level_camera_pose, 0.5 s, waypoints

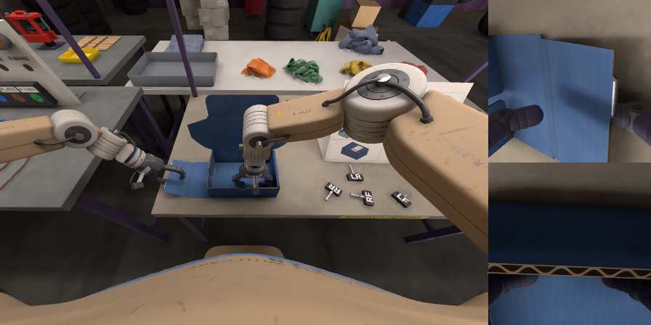R 30 550 284, -1 100 7, -100 -1 -1, 50, tips 0 -33 131, 0 33 132. L -241 528 288, 51 86 0, -86 51 0, 41, tips 0 29 130, 0 -28 130. Base. Head 0 55. Camera 553, 0 82 57, 100 0 0
R507637321499600507400499499050t500500500i500500500 L440632322551586500414551500041t500500500i500500500 B500500500 E500500

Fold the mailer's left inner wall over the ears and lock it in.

R507639321498600507400498499052t500498503i500500501 L449616322551586500414551500040
